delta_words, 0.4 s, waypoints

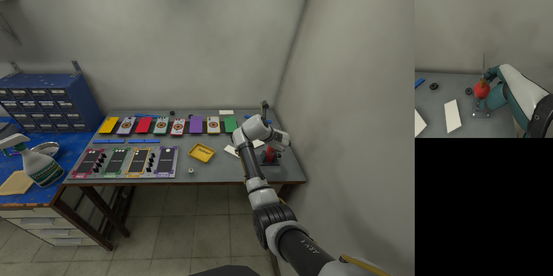R 299 550 562, 13 84 53, 97 1 -26, 43, tips 15 18 125, 24 75 125, 6 76 125, -10 40 65, -22 39 59. Base. Head -13 42. Camera 682, 0 69 73, 100 0 0

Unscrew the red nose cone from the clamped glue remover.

R left 1 up 2 away 1 cw 19 close 21t501513498i499493499m500493498r500500500l500500500 B500500500
